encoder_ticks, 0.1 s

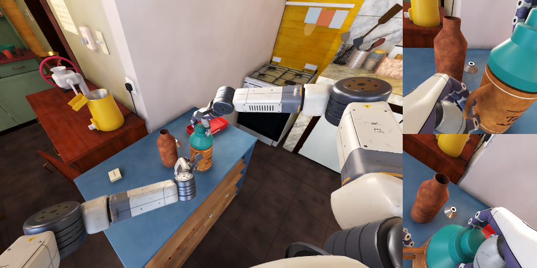R joints 97 51 -109 98 70 -44 38, 622 -221 1000, 0 0 -100, 94 33 0, 56, tips 14 10 124, 24 82 125, 6 81 125, -10 42 56, -22 41 52. L joints 57 5 -97 85 0 -68 148, 554 -156 863, 34 -62 -71, -88 -48 0, 18, tips 15 -31 124, 21 -63 125, 4 -64 125, -12 -64 122, -28 -66 110. Torso joints 752. Base. Head -21 43. Camera 126 -30 1470, 69 -26 -68, -36 -93 0
3147,2629,807,3158,2845,1548,2480,56,14,10,124,24,82,125,6,81,125,-10,42,56,-22,41,52,2693,2104,942,3018,2044,1275,3732,18,15,-31,124,21,-63,125,4,-64,125,-12,-64,122,-28,-66,110,752,0,0,2048,1808,2535

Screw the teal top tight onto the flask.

3131,2588,822,3191,2678,1387,2845,41,19,41,119,23,67,123,5,66,121,-10,44,55,-21,41,51,2692,2104,942,3015,2046,1277,3731,18,15,-30,124,21,-64,125,4,-63,125,-12,-64,122,-28,-66,110,752,0,0,2048,1809,2535
